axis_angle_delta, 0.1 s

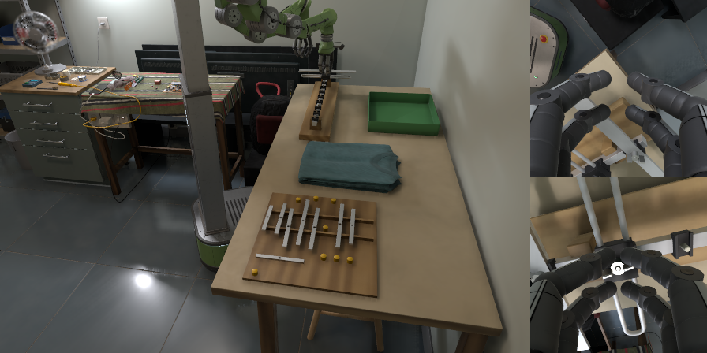R 559 126 132, 0 -1 -100, -62 -78 0, 3, tips 18 -10 147, 18 10 146, -18 9 146, -18 -10 147. L 510 341 161, 0 0 -100, 92 40 0, 14, tips 18 15 146, 18 -15 147, -18 -16 147, -18 15 147. Base. Camera -251 -1776 827, 20 82 -54, 96 -26 -4

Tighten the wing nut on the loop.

right position: 0.1 0.0 -0.5; rotation: 0.00 0.00 -1.00 16.5; gripper: 0.3; thumb: 0.0 0.0 -0.1; index: 0.0 0.0 0.0; middle: 0.0 0.0 0.0; ring: 0.0 -0.1 0.1
left position: 0.0 0.0 0.0; gripper: 1.4; thumb: 0.0 0.0 0.0; index: 0.0 -0.1 0.0; middle: 0.0 0.0 0.0; ring: 0.0 0.1 0.0
base: 0.0 0.0 0.0
